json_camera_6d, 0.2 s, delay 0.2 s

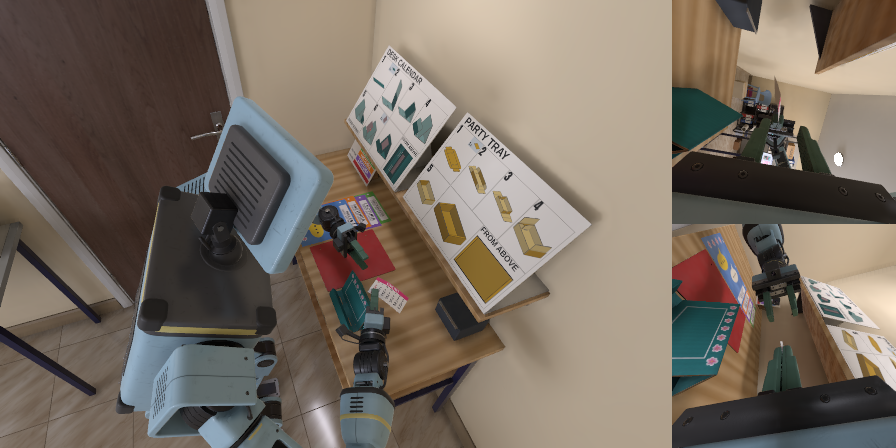R 112 201 1050, 12 -74 66, 0 -67 -74, 0. L 85 114 1121, 51 64 -58, -1 -67 -74, 39. Base. Camera 1106, 0 -66 -75
{"right": {"position": [0.112, 0.201, 1.050], "rotation": [-0.993, -0.090, 0.078, 0.002, -0.668, -0.744], "gripper": 0.000}, "left": {"position": [0.085, 0.114, 1.121], "rotation": [0.860, -0.388, 0.332, -0.014, -0.668, -0.744], "gripper": 0.039}, "base": [0.000, 0.000, 0.000]}

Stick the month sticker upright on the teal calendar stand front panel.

{"right": {"position": [0.094, 0.201, 1.046], "rotation": [-0.999, -0.041, 0.032, 0.003, -0.663, -0.749], "gripper": 0.000}, "left": {"position": [0.091, 0.138, 1.102], "rotation": [0.860, -0.388, 0.333, -0.013, -0.667, -0.745], "gripper": 0.039}, "base": [0.000, 0.000, 0.000]}
